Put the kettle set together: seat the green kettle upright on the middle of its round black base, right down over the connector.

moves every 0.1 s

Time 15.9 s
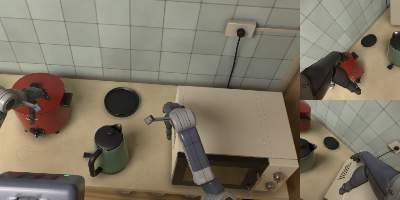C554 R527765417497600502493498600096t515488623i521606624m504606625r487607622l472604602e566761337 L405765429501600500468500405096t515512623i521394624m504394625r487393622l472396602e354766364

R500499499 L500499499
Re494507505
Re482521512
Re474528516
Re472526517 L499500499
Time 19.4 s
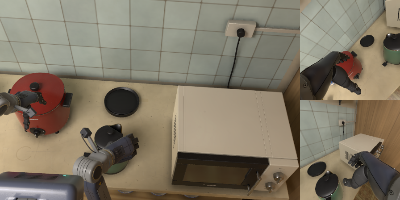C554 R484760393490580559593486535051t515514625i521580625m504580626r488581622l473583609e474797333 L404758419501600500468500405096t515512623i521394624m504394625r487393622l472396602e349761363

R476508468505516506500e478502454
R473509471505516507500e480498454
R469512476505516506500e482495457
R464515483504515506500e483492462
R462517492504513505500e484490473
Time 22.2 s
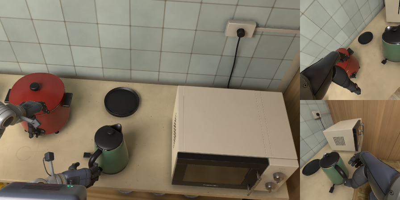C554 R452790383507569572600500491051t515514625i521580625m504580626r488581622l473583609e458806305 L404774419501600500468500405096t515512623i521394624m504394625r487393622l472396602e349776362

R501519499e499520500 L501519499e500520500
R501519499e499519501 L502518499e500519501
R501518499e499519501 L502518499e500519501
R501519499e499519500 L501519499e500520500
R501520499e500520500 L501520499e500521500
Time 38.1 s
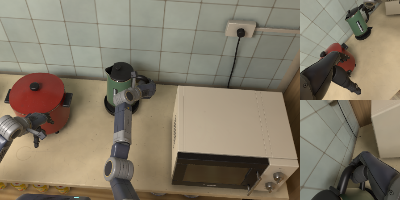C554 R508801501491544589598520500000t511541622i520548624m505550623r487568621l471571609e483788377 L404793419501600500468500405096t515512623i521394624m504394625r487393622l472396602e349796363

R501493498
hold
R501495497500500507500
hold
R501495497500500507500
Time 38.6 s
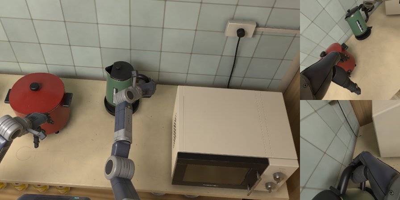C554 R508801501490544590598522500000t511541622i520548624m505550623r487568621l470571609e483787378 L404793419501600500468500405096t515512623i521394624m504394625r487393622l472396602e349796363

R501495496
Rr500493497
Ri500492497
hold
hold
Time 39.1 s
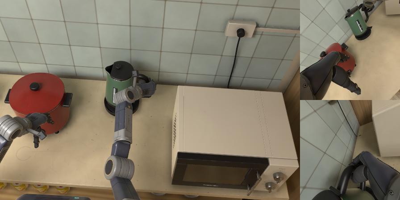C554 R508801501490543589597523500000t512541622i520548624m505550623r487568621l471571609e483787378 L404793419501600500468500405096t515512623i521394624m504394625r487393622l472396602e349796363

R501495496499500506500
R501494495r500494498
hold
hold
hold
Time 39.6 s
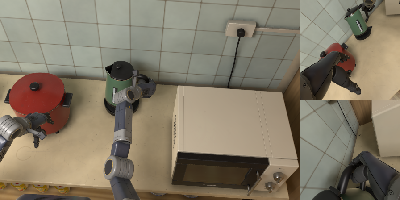C554 R508800500489544589597524500000t512541622i520548624m505550623r487568621l471571609e482787377 L404793419501600500468500405096t515512623i521394624m504394625r487393622l472396602e349796363

hold
R501500493500500503500
R501503490499500501500
R501506492
R501504495
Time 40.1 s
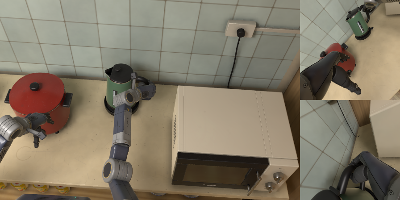C554 R508803499491545589598521500000t512541622i520548624m505550623r487568621l471571609e481790376 L404793419501600500468500405096t515512623i521394624m504394625r487393622l472396602e349796363

R501504496
R501504497
R502503497
R502503497500500504500
R501501496499500501500
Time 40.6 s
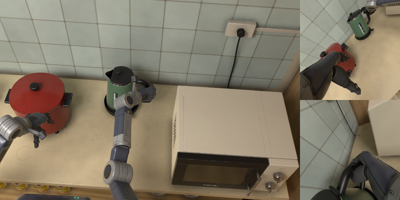C554 R508807499491545589598520500000t512541622i520548624m505550623r487568621l471571609e482793375 L404793419501600500468500405096t515512623i521394624m504394625r487393622l472396602e349796363

R500500496498500497500
R500501496497500496500t517530484l497491499
R501502496498500496500l498491499
R502503497498500496500t515529485i500489495
R502503497498500497500l499492499
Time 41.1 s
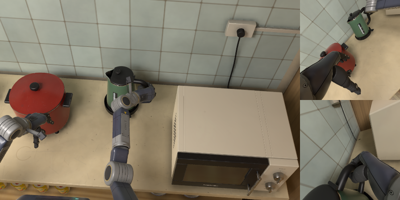C554 R508808498497548587600508500000t516542622i521550625m505549623r487566620l470566609e482793375 L404793419501600500468500405096t515512623i521394624m504394625r487393622l472396602e349796363

Ri498487494r500495498
Rt512527486i497486493l500493499
Rl500493499
Ri502485494r500496499l501493499
R500504498500501497500t510521490i503488495r500497499l500497500
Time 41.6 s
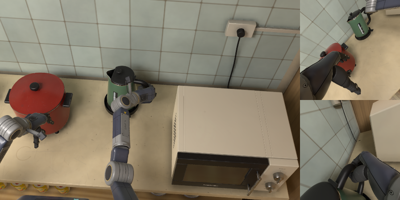C554 R508808498498550587600505500000t516543622i519551625m505548622r486565620l469564609e483793376 L404793419501600500468500405096t515512623i521394624m504394625r487393622l472396602e349796363

R500504497t503507498i500496499m500499500r500499500l500498500
R501503495500500500500t498498500i496500499m500501500r500501500l499501500
R502503494t499497500i496501499m500503500r500503500l499502500
R501503494500500501500t499497500i497502499m500504500r500504500l500502500
Rt499497500i498504500m500505500r500505500l499505500
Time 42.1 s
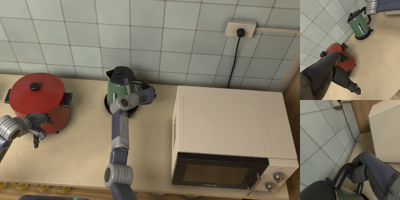C554 R508809496500550587600502499000t516539622i517553625m505550623r486567620l469565609e482795374 L404793419501600500468500405096t515512623i521394624m504394625r487393622l472396602e349796363

R501498496t499485501i500513501m500512501r500512501l501510500
R501497496t499476502i500522501m500525502r501519501l501516500
R501496496501499499500t499479501i502517500m500524501r501517501l500514500
Ri501514500m500515501r501509500l502507500
R500498497t500496500i503507500r500501500
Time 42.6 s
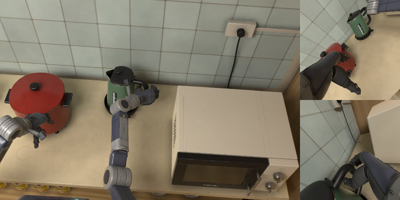C554 R508809495499549587600501500047t515515624i518576625m504579625r487589622l470584609e481797373 L404793419501600500468500405096t515512623i521394624m504394625r487393622l472396602e349796363

R500497497500500499500i503504500r500497500l502499500
R500497495r500495500
R501497488r500494500
R501497480r500495500e487516486
R502497472e484520481
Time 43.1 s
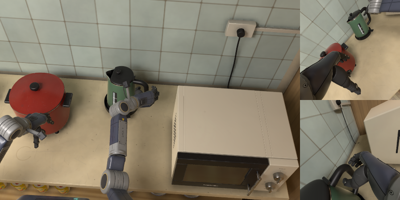C554 R508807490500549587600500500051t515514624i521580625m504580625r487582622l472583609e477802370 L404793419501600500468500405096t515512623i521394624m504394625r487393622l472396602e349796363

R503494467
R503486465500500500500
R503478463
R502474465
R502476469
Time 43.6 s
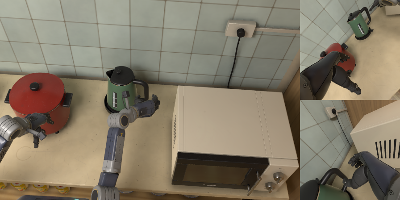C554 R508799471500549587600500500051t515514624i521580625m504580625r487581622l472583609e469811358 L404793419501600500468500405096t515512623i521394624m504394625r487393622l472396602e349796363

R502481476
R502486483
R501493491
hold
hold
hold
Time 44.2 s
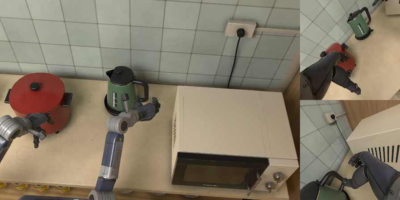C554 R508793464500549587600500500051t515514624i521580625m504580625r487581622l472583609e467813356 L404793419501600500468500405096t515512623i521394624m504394625r487393622l472396602e349796363

hold
hold
R501500500
hold
R502500500
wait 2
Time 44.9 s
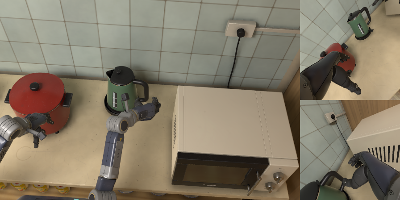C554 R508793464500549587600500500051t515514624i521580625m504580625r487581622l472583609e467813356 L404793419501600500468500405096t515512623i521394624m504394625r487393622l472396602e349796363

hold
hold
hold
hold
hold
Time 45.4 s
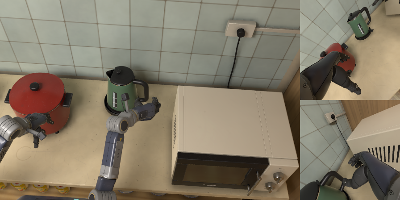C554 R508793464500549587600500500051t515514624i521580625m504580625r487581622l472583609e467813356 L404793419501600500468500405096t515512623i521394624m504394625r487393622l472396602e349796363

done
